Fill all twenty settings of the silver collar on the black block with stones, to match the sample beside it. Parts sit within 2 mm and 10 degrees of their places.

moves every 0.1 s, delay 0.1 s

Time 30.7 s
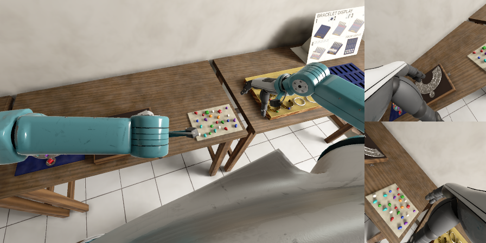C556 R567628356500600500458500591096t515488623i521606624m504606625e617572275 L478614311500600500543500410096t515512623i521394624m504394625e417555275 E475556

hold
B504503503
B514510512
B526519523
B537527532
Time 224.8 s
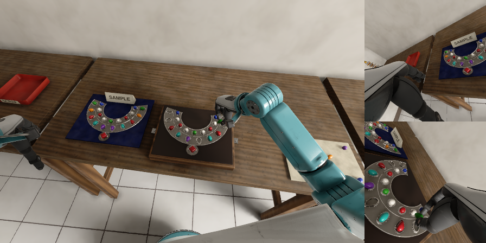C553 R530627349499600500466499594003t515533625i516559625m506543572e578603274 L407598303499600501553502415096t515512623i521394624m504394625e368555230 E488553

R445500520500519500500e443499525
R445500520500519500500e452488531
R445501521501519500500e458479535
R448501521501520500500e454475531
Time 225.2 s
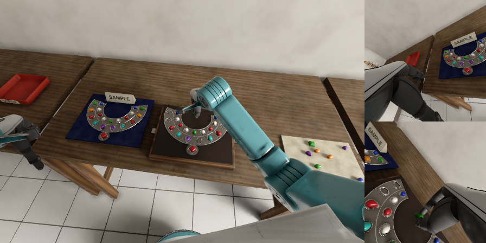C553 R507627358500600500494500600003t515533625i516559625m506543572e557599286 L407598303499600501553502415096t515512623i521394624m504394625e368555230 E488553

R456503517501519500500e452478520
R465505513500517500500e458480514
R477508508500514500500e471484510
R488509505500510500500e483489506
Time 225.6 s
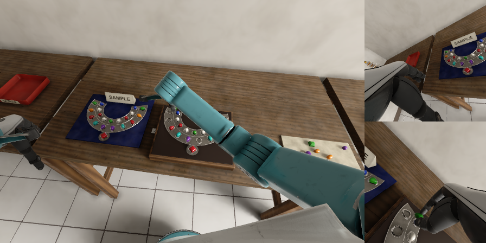C553 R490628365500600501520499598003t515533625i516559625m506543572e539590294 L407598303499600501553502415096t515512623i521394624m504394625e368555230 E488553

R495506502501505500500t499501499e493495502
hold
hold
hold
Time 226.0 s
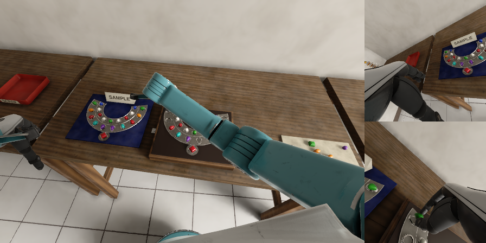C553 R487630366501600502526498596003t515533624i516559625m506543572e537589294 L407598303499600501553502415096t515512623i521394624m504394625e368555230 E488553

hold
hold
Rt501501500
hold
hold
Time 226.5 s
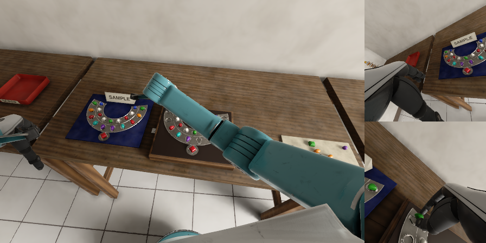C553 R487630366501600502526498596003t515533624i516559625m506543572e537589294 L407598303499600501553502415096t515512623i521394624m504394625e368555230 E488553

R500504500t500502500i500499500
R500508500e502499501
R500509499e503498503
R500507500e503498503
